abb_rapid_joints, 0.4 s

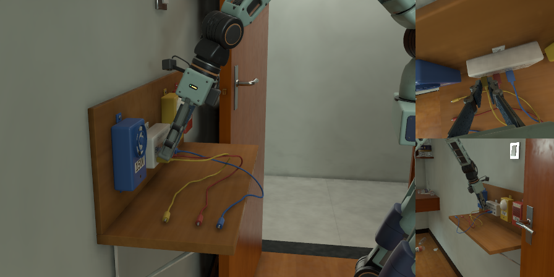R joints -23 41 14 96 -34 22 52, 580 331 100, 39 16 -91, 18 -98 -10, 17. Torso joints 405. Camera 203 1205 368, 30 -92 -25, -95 -31 0
MoveAbsJ [-22.9,41.0,13.6,96.0,-34.4,22.3,51.6], vmax, fine, tool0;
g_MoveTo 16.9;
Set_torso [404.5];

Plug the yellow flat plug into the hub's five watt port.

MoveAbsJ [-22.6,40.9,13.9,96.1,-34.1,22.6,51.3], vmax, fine, tool0;
g_MoveTo 27.1;
